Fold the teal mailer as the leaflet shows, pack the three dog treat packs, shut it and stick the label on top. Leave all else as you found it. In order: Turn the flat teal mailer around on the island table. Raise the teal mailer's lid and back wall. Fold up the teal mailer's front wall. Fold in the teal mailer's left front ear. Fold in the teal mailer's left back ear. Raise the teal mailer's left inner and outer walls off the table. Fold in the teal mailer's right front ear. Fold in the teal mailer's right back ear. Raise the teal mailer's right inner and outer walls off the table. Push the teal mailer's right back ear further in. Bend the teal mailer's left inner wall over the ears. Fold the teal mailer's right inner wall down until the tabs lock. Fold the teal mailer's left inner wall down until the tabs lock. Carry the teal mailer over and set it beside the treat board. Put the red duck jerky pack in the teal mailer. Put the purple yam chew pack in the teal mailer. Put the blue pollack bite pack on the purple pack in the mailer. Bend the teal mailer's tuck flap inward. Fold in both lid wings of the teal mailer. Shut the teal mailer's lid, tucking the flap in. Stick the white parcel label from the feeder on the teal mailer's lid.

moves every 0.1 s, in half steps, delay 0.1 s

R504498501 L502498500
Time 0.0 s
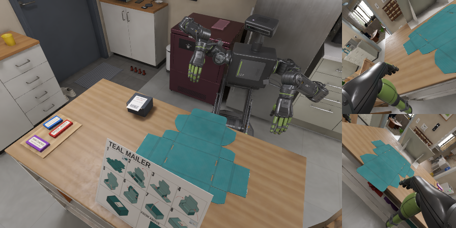C546 R545663489501600500471500404096t515488623i521606624m504606625r487607622l472604602e532630585 L633677411500600499529501596096t515512623i521394624m504394625r487393622l472396602e705665456

R502494500 L502494500
R501486502e500490500 L503488503e500490500
R501476502e500478502 L503478503e502480500
R504468501e500468500 L502466500e502468500
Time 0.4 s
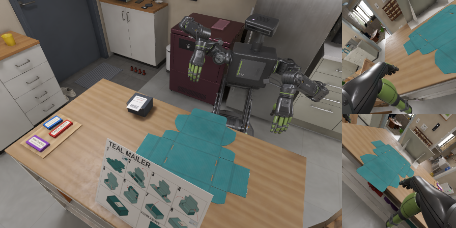C546 R545662489501600500471500404096t515488623i521606624m504606625r487607622l472604602e532629584 L633676411500600500529500596096t515512623i521394624m504394625r487393622l472396602e704665456

R504460501e500462500 L502458500e500462500
R504450501e502458500 L501450502e498456500
R501446502e502456500 L503448503e498456500
R503450503e502456500 L504450501e500456500
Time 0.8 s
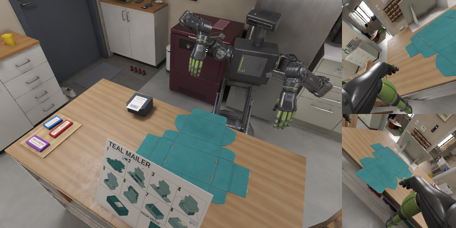C546 R545652489501600499471500404096t515488623i521606624m504606625r487607622l472604602e532621584 L633666411500600500529500596096t515512623i521394624m504394625r487393622l472396602e704656456

R503456503e500458500 L502456500e500458500
R504458501e500460500 L501458502e500460500
R502460500e500462500 L501460502e502462500
R501462502e500464500 L503462503e502464500
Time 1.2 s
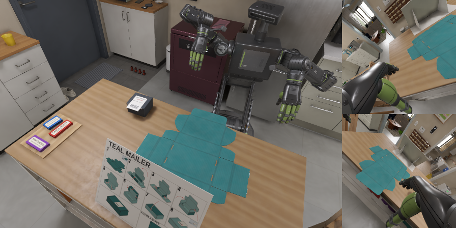C546 R545643489501600500471500404096t515488623i521606624m504606625r487607622l472604602e532611584 L633657411500600500529500596096t515512623i521394624m504394625r487393622l472396602e704647456

R503462503e498464500 L504462501e502464500
R503458503e500460500 L504458501e500460500
R504458501e500460500 L504460501e500462500
R504460501e500462500 L503462503e500462500
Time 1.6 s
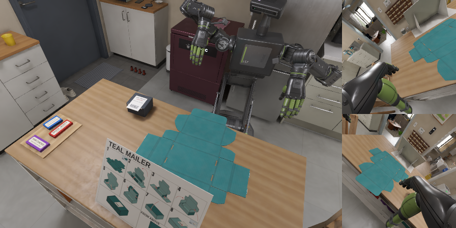C546 R545634489501600500471500404096t515488623i521606624m504606625r487607622l472604602e532603585 L633648411500600500529500596096t515512623i521394624m504394625r487393622l472396602e704638456

R501462502e498464500 L501462502e500464500
R501458502e500460500 L502458500e500460500
R503456503e500458500 L502456500e500460500
R504454501e500456498 L503454503e500458500
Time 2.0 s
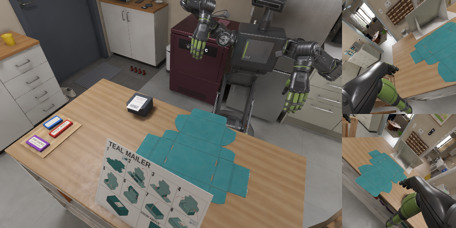C546 R545626489501600500471500404096t515488623i521606624m504606625r487607622l472604602e532595585 L633640410500600500529500596096t515512623i521394624m504394625r487393622l472396602e704630456

R504456501e500458498 L503456503e500458500
R503460503e500460500 L504460501e500462500
R503460503e500460500 L502460500e500462500
R502458500e499460498 L501458502e500460500
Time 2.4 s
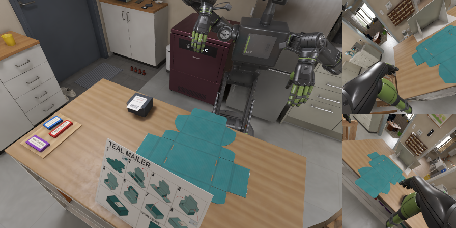C546 R545618489501600500471500404096t515488623i521606624m504606625r487607622l472604602e532585585 L633632410500600500529500596096t515512623i521394624m504394625r487393622l472396602e704621456

R502460500e499460498 L503460503e500462500
R503466503e498462500 L503466503e502466499
R503476503e498470500 L504476501e502474499
R503486503 Le502486500
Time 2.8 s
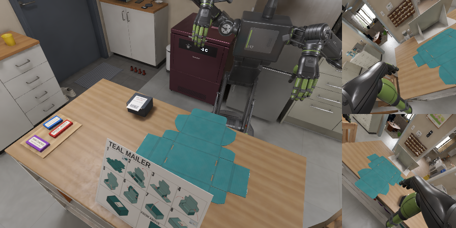C546 R545609489501600500471500404096t515488623i521606624m504606625r487607622l472604602e532577585 L633623411500600499529501596096t515512623i521394624m504394625r487393622l472396602e704612456

hold
L503496503
hold
hold
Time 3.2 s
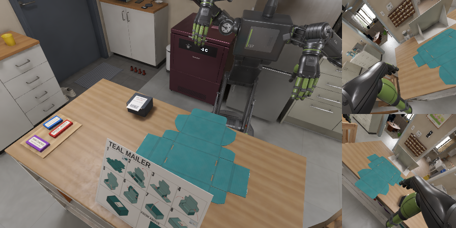C546 R545609489501600500471500404096t515488623i521606624m504606625r487607622l472604602e532576585 L633623410500600500529501596096t515512623i521394624m504394625r487393622l472396602e705611456

hold
R501498502
R497502505
R487508513
R479514522499500498500e485526519
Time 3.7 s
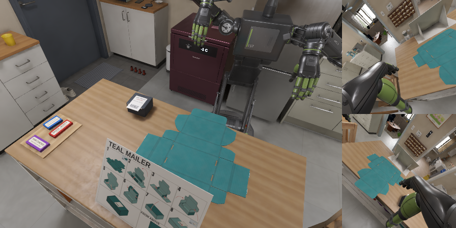C546 R544610490501600500471500404096t515488623i521606624m504606625r487607622l472604602e532576585 L633623410500600500529500596096t515512623i521394624m504394625r487393622l472396602e705611456

R473522529499500494500e482538527
R472532531499498494500e478552526
R477544530499494494500e474566523
R486552525500490492500e471578518
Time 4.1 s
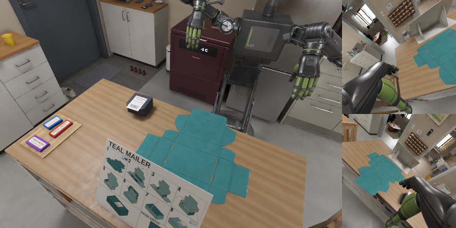C546 R539615494504600499472500404096t515488623i521606624m504606625r487607622l472604602e527585591 L633623411500600500529501596096t515512623i521394624m504394625r487393622l472396602e705610456

R500560518500484492500e472584508
R515564508502478492500e471586491
R531562497501472494500e472586477
R547560490499468498500e475584465
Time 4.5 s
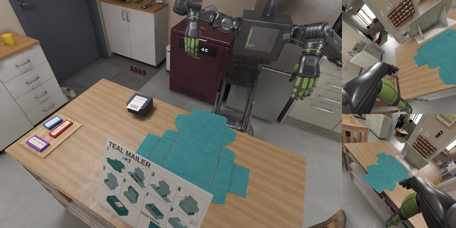C546 R539630497512599500486502401096t515488623i521606624m504606625r487607622l472604602e521604592 L633623411500600500529501596096t515512623i521394624m504394625r487393622l472396602e705610456

R559552483498464500500e480578454
R569544479498460501500e481570440
R575538478497460505500e485560431
R575526478496462507500e492540428
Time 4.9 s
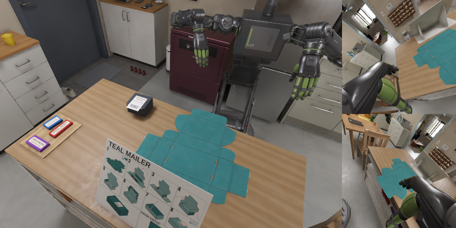C546 R552641493511599502515500401096t515488623i521606624m504606625r487607622l472604602e516621583 L633622410500600500529501596096t515512623i521394624m504394625r487393622l472396602e705610456

R570516481496464509500e495528431
R562512488496466509500e500520438
R549508491496474509500e502512449
R538504494496482507500e500510463
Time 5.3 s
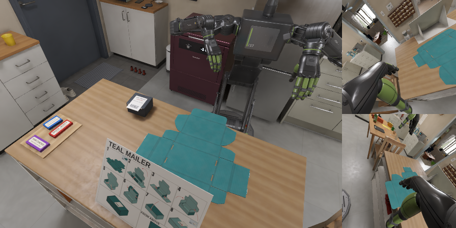C546 R566646489503600501541500409096t515488623i521606624m504606625r487607622l472604602e515628569 L633623410500600500529501596096t515512623i521394624m504394625r487393622l472396602e705610456

R523502497499488504500e499506477
R510500500500494502500
hold
hold
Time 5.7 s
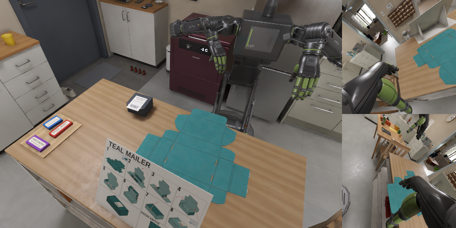C546 R570646488500600500548500412096t515488623i521606624m504606625r487607622l472604602e515629563 L633623410500600500529500596096t515512623i521394624m504394625r487393622l472396602e705611456

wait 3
R503496503
R505494503
hold
hold
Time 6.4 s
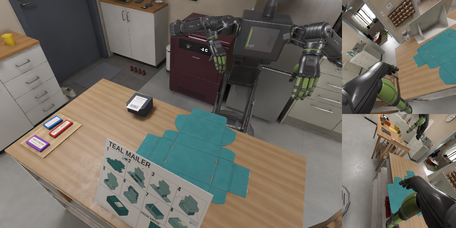C546 R570646488500600500547500412096t515488623i521606624m504606625r487607622l472604602e515629563 L633623410500600500529500596096t515512623i521394624m504394625r487393622l472396602e705610456

hold
B503500498
B511500493
B522499487
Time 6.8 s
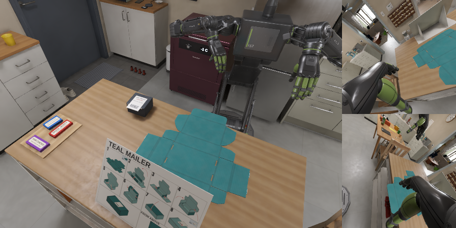C546 R570646488500600500547500412096t515488623i521606624m504606625r487607622l472604602e515629563 L632622410500600499529501596096t515512623i521394624m504394625r487393622l472396602e705610456

B532499482
B540499478
B546499474
B549498471
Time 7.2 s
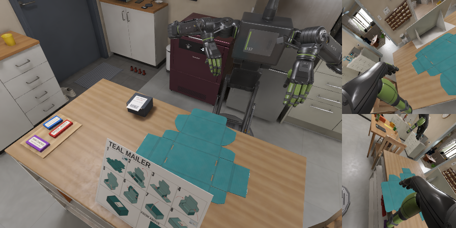C546 R561646479500600500542500409096t515488623i521606624m504606625r487607622l472604602e511629557 L619623397500600499535501594096t515512623i521394624m504394625r487393622l472396602e695611441

R503498503 B551498470
B550498471
B547498473
B542498476
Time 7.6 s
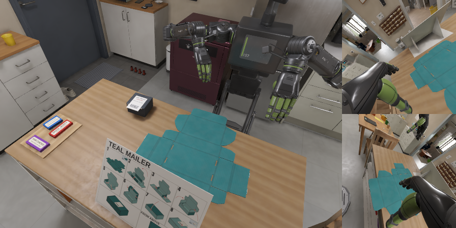C546 R546646465500600500533500406096t515488623i521606624m504606625r487607622l472604602e504629549 L596623379500600500543500590096t515512623i521394624m504394625r487393622l472396602e677610417

B536499480
B527499484
B518499489
hold
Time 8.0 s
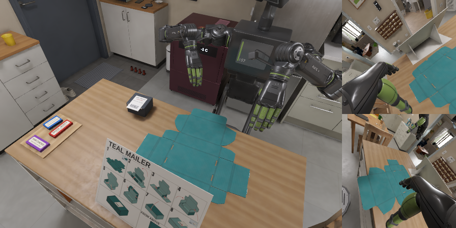C546 R536646458500600500528500404096t515488623i521606624m504606625r487607622l472604602e498629544 L581623369500600500548500588096t515512623i521394624m504394625r487393622l472396602e662610400

hold
hold
hold
hold
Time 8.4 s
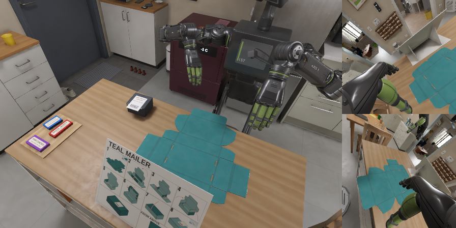C546 R536646459500600500528500404096t515488623i521606624m504606625r487607622l472604602e497629543 L581622370499600499548501588096t515512623i521394624m504394625r487393622l472396602e661610398

hold
hold
hold
hold
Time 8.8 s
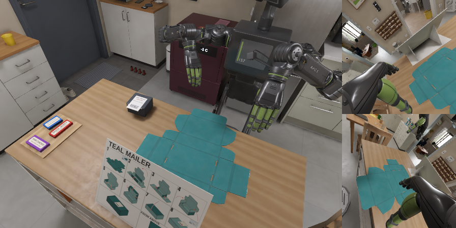C546 R535646458500600500528500404096t515488623i521606624m504606625r487607622l472604602e497629543 L580623368500600500548500588096t515512623i521394624m504394625r487393622l472396602e660610398

hold
L504498501t512501500i501493497m500491499r499493498l498496498
Lt520502499i502492497m500482495r498483493l496494496
Lt520502498i503493497m500482494r497483492l495495497
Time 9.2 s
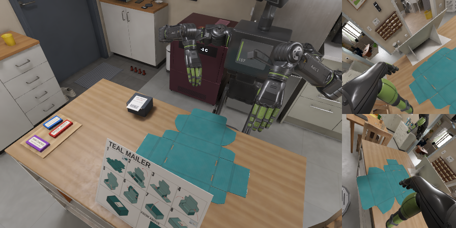C546 R536646458500600500528500404096t515488623i521606624m504606625r487607622l472604602e497629543 L580623369500600500548501588096t521513623i521392623m504389625r487389621l471394601e660610398

Lt520501497i502493496m500482492r497483491l496495497
Lt518500496i501493496m500483491r497484489l497495496
Lt516500496i501491495m501485491r498485488l498495496
Lt517499495i501488493m501489493r499486487l498495496
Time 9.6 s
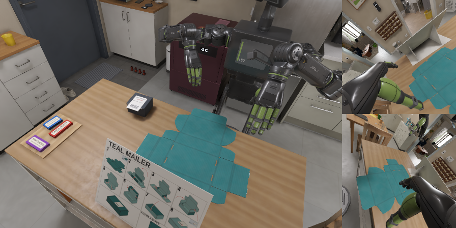C546 R535646458500600500528500404096t515488623i521606624m504606625r487607622l472604602e497629543 L580623369500600500548500588096t547514619i524383619m504365615r483366608l467389598e660610398

Lt516499494i501489493m500492495l498495496
Lt517498493i501492494m500494497l498495496
Lt517498492i501494495m500495497l498496495
Lt515497492i501494495m500495496l498496495
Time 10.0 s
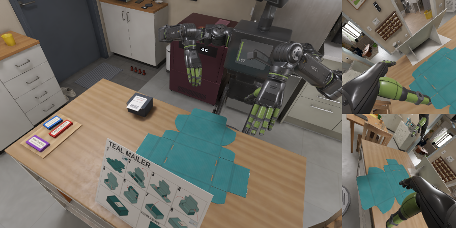C546 R535646458500600500528500404096t515488623i521606624m504606625r487607622l472604602e497629543 L580623369500600500548501588096t568513612i525371612m504354608r483355598l464384593e660610398

Lt516496490m500494495l499496495
Lt516496489i501494494m500495495
Lt514496490i500494494l499496495
Lt512496490i500494494l498496495
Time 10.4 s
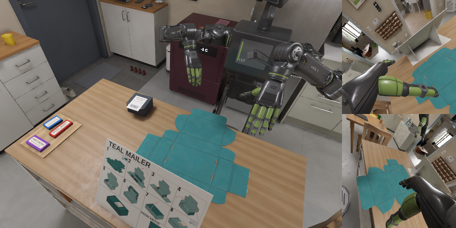C546 R535646458500600500528500404096t515488623i521606624m504606625r487607622l472604602e497629543 L580623369500600500548500588096t588508599i526366607m504347603r483355597l464382592e660610398

L506496501t513495488l498496495
Lt513494486i501495494l498496495
Lt512494485i501495494l499496495
Lt512493484i501495494l499496495
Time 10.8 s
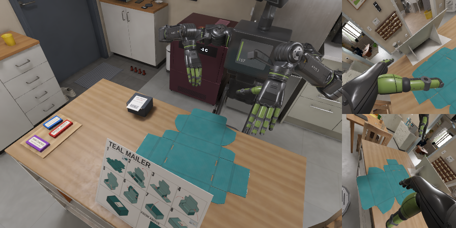C546 R535646458500600500528500404096t515488623i521606624m504606625r487607622l472604602e497629543 L581622369500600500548500588096t604502584i526360601m504347602r483355597l463380589e661610398

L503498503t510493485i501495494l499496495
Rt520498499i501510496m500515496r498516493l497507495 Lt508493486i500496495l498496495
Ri502507497m500518495r497517493l496505497 L504498501t507492484i500498497
Rt520499498i503507497m501518494r497517492l495505497 Lt506492483
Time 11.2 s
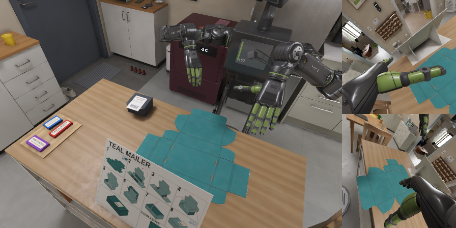C546 R535646458500600500528500404096t525487623i522610623m504614624r487615619l471607601e497629543 L581622369500600500548501588096t616493565i527356596m504347602r483355597l462376584e661610398

Rt519500496i502507496m501517491r497516490l496505497 Lt505492484
Rt517500496m500517490r498515489l497505496 Lt504494487
Rt514500496i501507496m500514492r498515488l498505496 Lt503495490i501497496
Rt514500496i501507496m500509495r499511490l498505496
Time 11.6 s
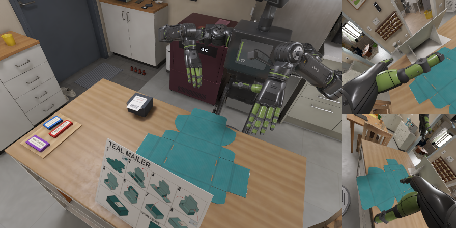C546 R535646458500600500528500404096t549486619i524614621m504637613r483636606l466611597e497629543 L581622369500600500548500588096t623484545i527357598m504347602r483355597l461375583e661610398

Rt515501495i501507496m500506497l498505496
Rt515502495i501507496m500506497l498504495 Li500498497
Rt516503492i501507495m500506496l498504495
Rt517503491i500507496m500506496r500501499l499504495
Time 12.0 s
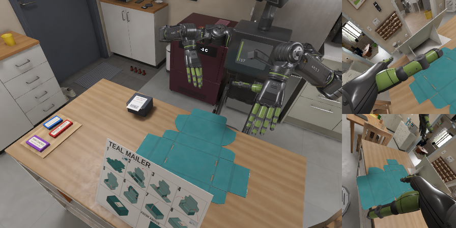C546 R535646458500600500528500404096t564487613i524618618m504645609r482644598l464616594e497629543 L581622369500600500548500588096t623481541i527356596m504347602r483355597l461375583e661610398

Rt515503491i500507495m500506494
Rt512503492i500507495m500504496l499504495
R490508483500506500500t513504490i501507495l498504495 L508506510500508500500
R467526449500518500500t512504490l498504495 L518520529500524500500
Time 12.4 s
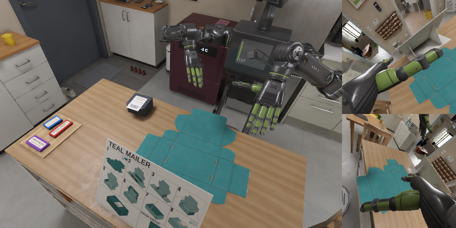C546 R535646458500600500527500404096t585491601i525624615m504653602r482645597l464618591e497629543 L581623369500600500549501587096t623481541i527356597m504347602r483355597l461375583e661610398

R452538425500526500500t510504491i501507495l498504495 L524530538502536500500
R445542419500528500500t509504491i501506495l499504495 L526534539502538500500
R445544419500530502500t508504492i501506495l499504495 L525532541502538500500
R446544422500530502500t507503492i500506494l499504495 L525530545500538500500
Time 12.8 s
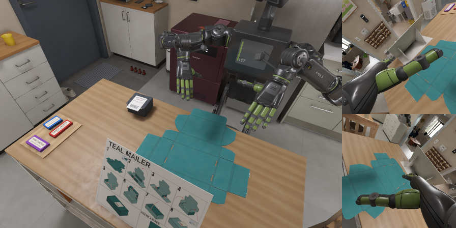C546 R525654444501600501511500401096t597496591i526632609m504653602r482645597l463620589e497634534 L584628376500600500567500574096t623481541i527356597m504347602r483355597l461375583e669617397

R448552424498530501500t507503492i500506494l498504495 L526530547500538500500
R453564429498528501500t507504491i500506494l498504495 L526532545502538500500
R463576440498526501500t507504490 L523532540502538500500
R473586449500522502500t509506486i501505494 L522534538502538500500
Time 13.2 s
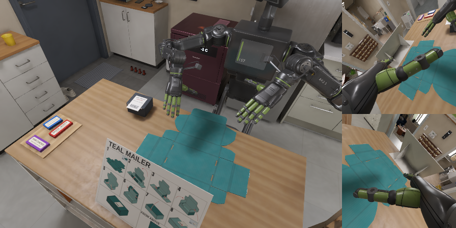C546 R513668426500600500487501401096t608501579i526639603m504653602r482645597l461624584e499641522 L590637386499600500587501549096t623481541i527356597m504347602r483355597l461375583e678624397

R479594456500520502500t509507484i501505494 L520534537502538500500
R482600461498520501500t508508484i501505494e518538473 L519536535502538500500
R486600464498518501500t507508483 L518546537502534500500
R486600464498518501500t505509483i500502497 L518564539500528500500
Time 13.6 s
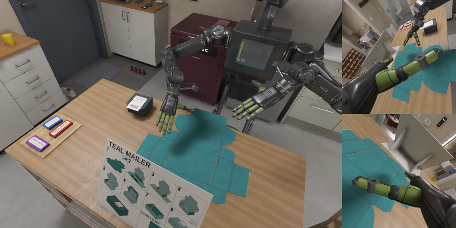C546 R508689416500600500472500404096t618510560i527644597m504653602r482645597l461625583e502649516 L594645394499600500598501522096t623481541i527356597m504347602r483355597l461375583e685630398

R487600468500518500500t504508484 L514580536500522500500e530538513
R490598473500516500500i500499501 L509592531502518500500
R493586484498510501500i500499502 L506600528502514500500
R500566500498504501500 L504604526500512500500
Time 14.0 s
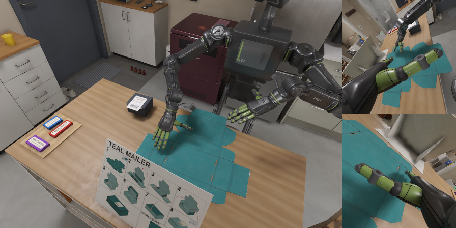C546 R505710409500600501461501408096t623519542i527645595m504653602r482645597l461625583e508658509 L596664401499600500600501506096t623481541i527356597m504347602r483355597l461375583e692639401

R504542509 L503604523500514500500
R504520509 L502604525500514500500
Ri500501498m500494508r500499501 L501604523500514500500
Ri501504494m500489512r500499500 L501606523500514500500
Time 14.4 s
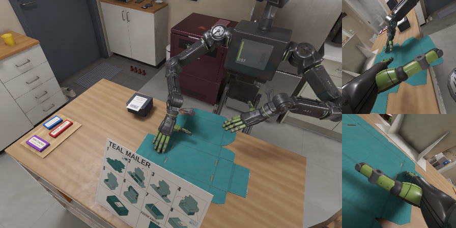C546 R505717409499600498460497408096t623519541i527645596m504657597r482646596l461625583e510663510 L597687406500600500600500495096t623481541i527356597m504347602r483355597l461375583e695650406

Ri501504493m500487514r500500499 L501604521500512500500
Ri500500499m500489512r501499501 L502598517500510500500
Ri499496505m500487514 L504586511500506500500e500526516
Rm501486514r500499502 L507568506
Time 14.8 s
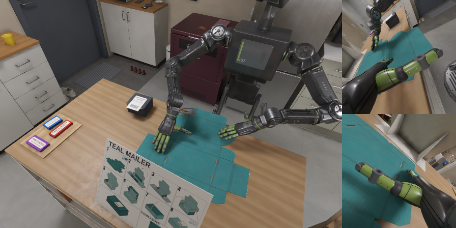C546 R505717409498600497460496408096t623519541i527647591m504656599r483646596l461625583e510663510 L597710409500600500599500487096t623481541i527356597m504347602r483355597l461375583e695659410

L508540502500500502500
R503512507i500499502 L508520502m500502503
Rm501486513 Li501495493m500506508r499502502
Rm501486514 Li501495493r499504504
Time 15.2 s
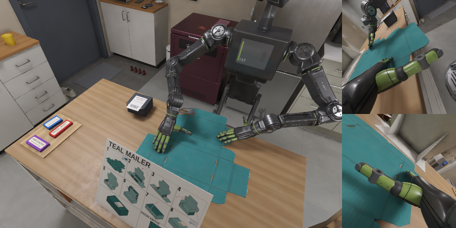C546 R505716409498600496460496408096t623519541i527644596m504654601r482645598l461625583e510662510 L598717410497600500599503486096t623481541i527355595m504342596r483353595l461375583e697661413

Rm501485514 Li501495493m500508510r499506506
R507512514509498496500 L511508498i500501500m500511513r500507507
R513512525509494496500 L527512492i500503504m500513514r500507508
R520512539509488496500 L545512482502496490500i500503504m500514515
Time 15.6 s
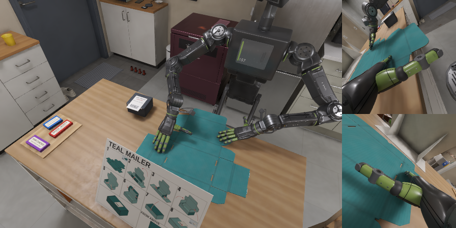C546 R505716409498600496461496408096t623519541i527644597m504654601r482645598l461625583e510662510 L598717409495600500599504486096t623481541i527352592m505343598r482355597l461375583e698661413

R525512553509480496500m502486514 L564512474502492490500m499514515r500505507
R530512558509474496500m503486513 L573514470500490490500m497514514
R532512559509472498500m503487513e481480545 L576514466501490488500i500498497m495514514r500504505
R532512555509470498500m503487512 L572514465503488488500i500496494m493514514r500502502
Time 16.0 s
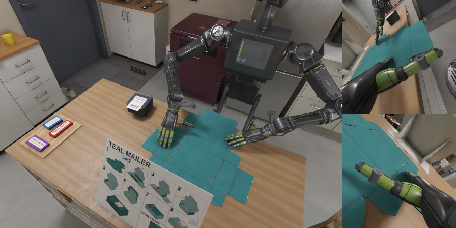C546 R510716419498600496475496403096t623519541i527644597m504653602r482645598l461625583e507661519 L609717404494600499599505490096t623481541i527356597m506345600r482356599l461375583e707658415

R533512553509470496500m503488512 L567514466503484488500i500497496m492515514r500496494
R533512551509470496500m503488511 L565514468503482488500m491515514r500495493
R534512547511470496500m504489510 L561514467503480486500i500499498m491515514
R537512544511470498500m504490510 L557512468503478486500i500500499r501495493
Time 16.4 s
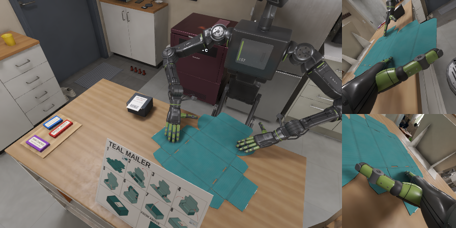C546 R516716429499600495497495400096t623519541i527644597m504653602r482645598l461625583e504657529 L622717397494600499600506500096t623481541i527354595m503344599r482354596l461375583e716652419

R538512540511468498500m504490509 L553512467505478489500m495515514r500495493
R538512538509468498500m504491509 L548512468505476489500i501496494m498514514r500498497
R542510532509466498500m504490510 L544512469505476489500m501514514r499501501
R542510530510466500500m504490510 L542512469505476489500i501495493m503513513r500504505
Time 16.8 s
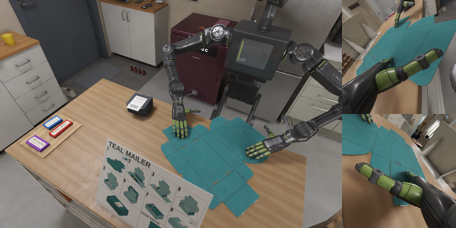C546 R523717436500600495519496402096t623519541i527644597m504654601r482645598l461625583e503653534 L631717391495600499599505515096t623481541i527355596m502344598r483350591l461375583e722648422

R544510524510468500500m505489511 L538512470505474489500i500496494m503512513r500504505
R546510521510468500500m506490511 L532512470505474489500i500499498m501511512
R547510519510466500500m507491510 L528512469504474491500i500501502m497510512
R550512516510466500500m508491510 L524512469504474491500i500501501m492510512r500503504
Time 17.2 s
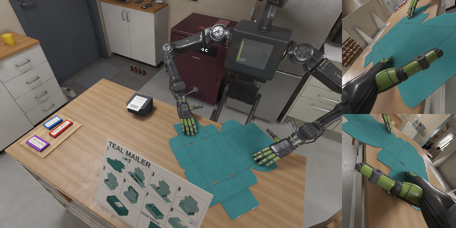C546 R530716440500600496537496407096t623519541i527644597m503654602r482645598l461625583e502652535 L636717385495600498596505529096t623481541i527353593m509344598r482354595l461375583e725646423

R551512512508468502500m509490510 L517512469505476489500m488511512r500505505
R554510508508468502500m508493507 L513512470507476489500i500502502m486515514r500506507
R554510504510468502500m505498502 L511514470506476491500m487515514r501506506
R555510501510470502500m501500500 L511516470507476489500m489515514r502506506
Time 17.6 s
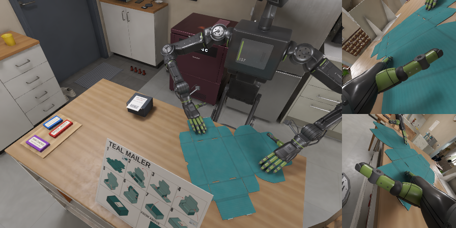C546 R542717442501600496559496419096t623519541i527644597m508655601r482645598l461625583e503653533 L639716377495600497589506546096t623481541i527355595m502345599r481356598l461375583e725646424

R556508499509472504500m496499500 L509516471509476490500m494515513r503505504
R559506495507474504500m492500499e506512454 L505516470509476490500m499514514r504503503
R561506494505476503500m491498501 L502518472511478490500m505513513r505501501e475516484
R564506490505476503500i501499500m494492508r501499500 L499518471511478490500m508510511r504498499e472516481
